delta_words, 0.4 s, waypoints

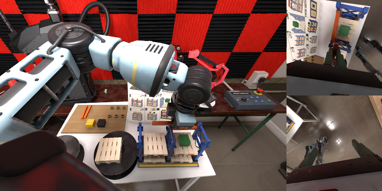R 472 287 -59, 1 100 0, 89 -1 -45, 110. L 122 359 268, -1 98 21, 0 21 -98, 12. Base. Head 27 40. Camera 600, 0 64 77, 100 0 0

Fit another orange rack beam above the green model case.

R right 0 L right 91 down 27 near 83 tipaway 4 ccw 1 close 4 B500500500
